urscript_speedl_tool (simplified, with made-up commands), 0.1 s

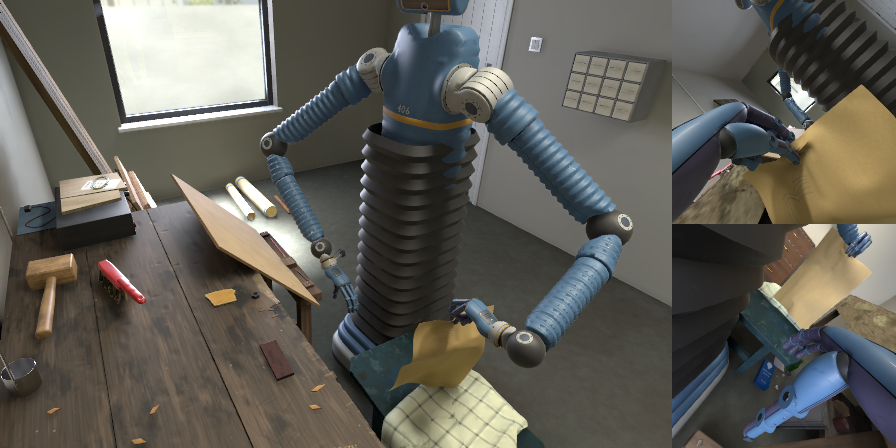R 45 1111 1371, 12 98 -17, 56 -21 -80, 116, tips 15 -27 139, 23 111 142, 6 111 142, -11 112 137. L 351 832 957, -39 70 60, 38 72 -58, 0, tips 14 -35 143, 24 -45 142, 6 -48 143, -9 -35 59. Camera 1569, 0 48 88, 100 -1 0

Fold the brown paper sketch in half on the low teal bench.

right: speedl(in_tool([0.000, 0.000, 0.000, 0.00, 0.00, 0.00]), a=5)
right: rq_move(0)
right: set_thumb([0.000, 0.000, 0.000])
right: set_index([0.000, 0.000, 0.000])
right: set_middle([0.000, 0.000, 0.000])
right: set_ring([0.000, 0.000, 0.000])
left: speedl(in_tool([0.050, 0.079, 0.036, 0.16, 0.04, 0.02]), a=5)
left: rq_move(255)
left: set_thumb([0.000, 0.000, 0.000])
left: set_index([0.000, 0.000, 0.000])
left: set_middle([0.000, 0.000, 0.000])
left: set_ring([0.000, 0.000, 0.000])
